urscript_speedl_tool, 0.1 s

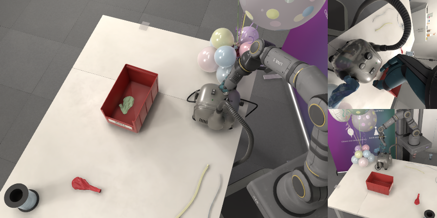R 192 975 605, -21 84 50, -57 31 -76, 18, tips 12 18 104, 13 60 105, 5 37 62. Camera 1184, -3 89 46, 100 3 0

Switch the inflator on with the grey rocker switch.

speedl(in_tool([0.021, 0.048, 0.100, 0.02, 0.09, 0.01]), a=5)
rq_move(198)
set_thumb([0.000, 0.000, 0.000])
set_index([0.000, 0.000, 0.000])
set_middle([0.000, 0.000, 0.000])
